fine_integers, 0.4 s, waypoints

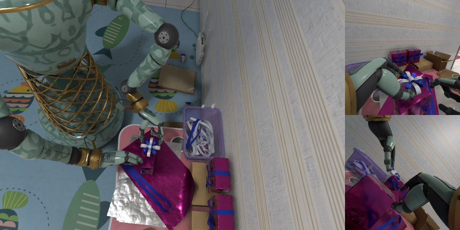R 451 1 387, 47 48 -74, 53 52 67, 21, tips 12 16 104, 13 62 105, 5 37 63. L 439 82 419, 55 -53 -65, -76 -63 -13, 28, tips 13 -10 104, 13 -65 105, 5 -37 56. Camera 630 -101 1113, -28 39 -88, 66 74 12
45141,110,38724,10374,25002,9726,2125,1211,1572,10449,1255,6243,10519,484,3671,6259,43858,8203,41918,23613,-12020,11691,2841,1266,-993,10410,1261,-6455,10497,487,-3731,5641

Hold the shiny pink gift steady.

45174,285,38531,10136,25070,9547,2143,1206,1575,10442,1232,6261,10519,479,3674,6273,43629,7950,41469,23346,-11050,11791,1363,1300,-1494,10375,1366,-6026,10457,488,-3733,5633
